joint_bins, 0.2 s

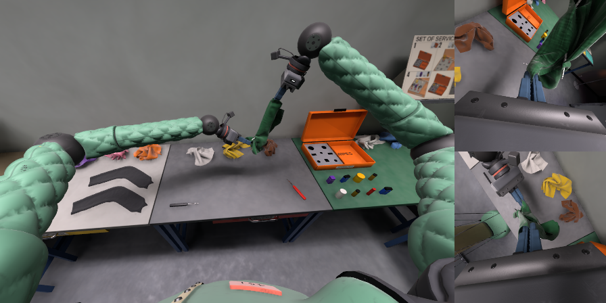R joints 69 54 -47 117 93 -99 -10, 697 -249 1302, 11 31 -94, 94 -35 0, 2. L joints 75 32 -89 108 99 -32 -2, 697 -157 1096, -1 -85 -52, -90 -22 38, 3. Torso joints 819. Base. Head -5 44. Camera 149 -10 1581, 71 -6 -70, -9 -100 0

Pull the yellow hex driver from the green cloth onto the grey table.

130 127 126 127 129 124 128 11 125 127 129 127 127 132 125 4 128 128 128 128 128 128
